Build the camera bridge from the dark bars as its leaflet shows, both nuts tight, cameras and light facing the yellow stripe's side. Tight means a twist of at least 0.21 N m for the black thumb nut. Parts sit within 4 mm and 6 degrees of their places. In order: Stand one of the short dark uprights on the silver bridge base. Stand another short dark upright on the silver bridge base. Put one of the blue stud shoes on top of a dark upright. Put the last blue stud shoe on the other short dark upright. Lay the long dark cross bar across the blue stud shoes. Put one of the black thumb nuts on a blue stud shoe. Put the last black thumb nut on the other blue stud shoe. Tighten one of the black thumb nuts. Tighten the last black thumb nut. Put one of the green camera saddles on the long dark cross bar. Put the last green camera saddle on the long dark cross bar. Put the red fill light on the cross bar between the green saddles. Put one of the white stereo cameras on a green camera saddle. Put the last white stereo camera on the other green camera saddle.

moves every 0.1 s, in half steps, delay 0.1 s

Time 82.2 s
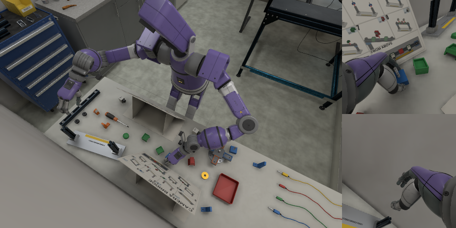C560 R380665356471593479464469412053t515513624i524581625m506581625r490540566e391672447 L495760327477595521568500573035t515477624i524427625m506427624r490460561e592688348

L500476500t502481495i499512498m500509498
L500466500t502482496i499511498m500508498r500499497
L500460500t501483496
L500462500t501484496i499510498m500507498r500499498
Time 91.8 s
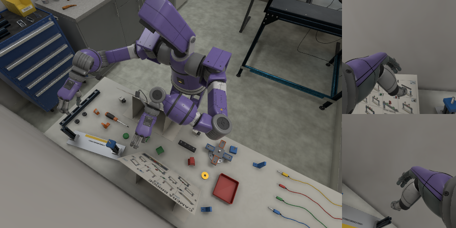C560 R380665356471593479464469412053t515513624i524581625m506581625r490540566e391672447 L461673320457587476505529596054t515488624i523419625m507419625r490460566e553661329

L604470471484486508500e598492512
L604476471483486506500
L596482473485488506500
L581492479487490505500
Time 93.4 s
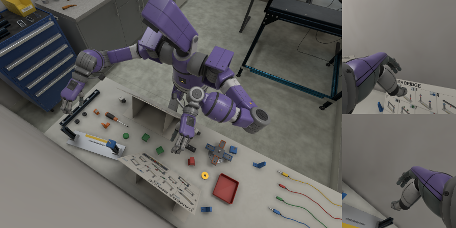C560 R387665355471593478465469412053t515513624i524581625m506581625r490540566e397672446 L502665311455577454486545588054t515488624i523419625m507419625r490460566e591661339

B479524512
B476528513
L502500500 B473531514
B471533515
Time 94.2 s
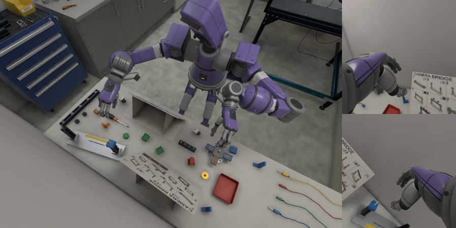C560 R434665352473593476474469409053t515513624i524581625m506581625r490540566e433672443 L554665319460577450478545586054t515488624i523419625m507419625r490460566e636661354

B468536517
B469535517
B472533516
B474530514
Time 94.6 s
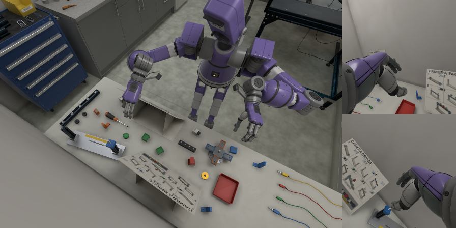C560 R456665352474593474478469408053t515513624i524581625m506581625r490540566e453672443 L577665325462577448474545585054t515488624i523419625m507419625r490460566e661661365

B477527512
B480523511
B483519509
B487515507
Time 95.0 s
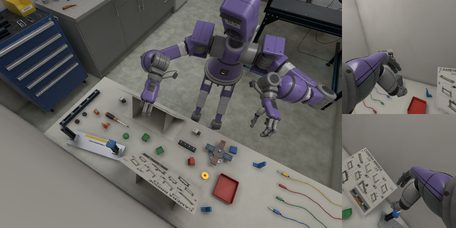C560 R473665353475593474481469407053t515513624i524581625m506581625r490540566e466672444 L594665330464577447471545584054t515488624i523419625m507419625r490460566e677661373

B491511505
B495506503
hold
hold
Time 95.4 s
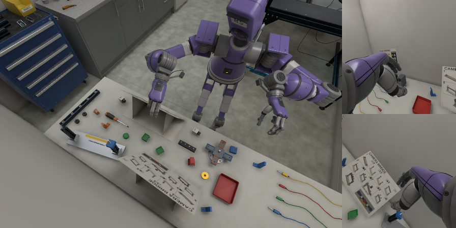C560 R477665353476593473482469407053t515513624i524581625m506581625r490540566e470672444 L599665331465577446470545584054t515488624i523419625m507419625r490460566e681661375

L498508490502504500500t500502500i500498500m500498500
L503520479506508499500t500504500i500495500m500496500
L507540463512514499500t500504500i500496500m500496500
L506560453518520497500
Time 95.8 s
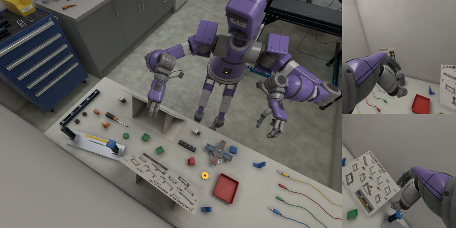C560 R477665353476593473482469407053t515513624i524581625m506581625r490540566e470672444 L599670327462579452476541588060t515491624i523415625m507415625r490460566e684663377

L505580449521526495500
L505598453523530492500
L503608472521528493500e520516520
L502612491521526493500e514514515
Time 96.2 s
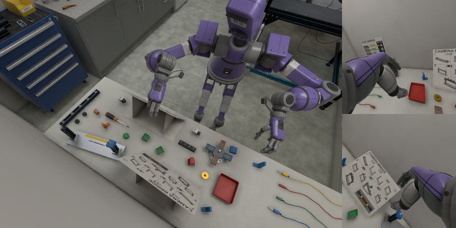C560 R477665353476593473482469407053t515513624i524581625m506581625r490540566e470672444 L600693319459588476499525597062t515492624i523415625m507414625r490460566e689667382

L501614506519526493500
L499612519516524492500
L499614529516522492500
L497610536514520490500
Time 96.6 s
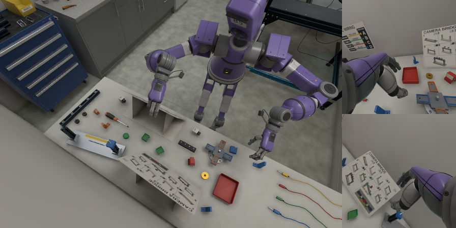C560 R477665353476593473482469407053t515513624i524581625m506581625r490540566e470672444 L600718324463593495517512598062t515492624i523415625m507414625r490460566e690671384

L496606542512518491500
L495604547512518491500e497522503
L495592547511516493500e494520501
L496576540507512494500e494520501
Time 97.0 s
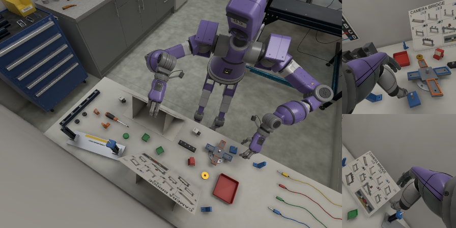C560 R477665353476593473482469407053t515513624i524581625m506581625r490540566e470672444 L599739334469595507530503595062t515492624i523415625m507414625r490460566e689677385

L497554530505508495500
L498532517503504497500
L500514508
hold
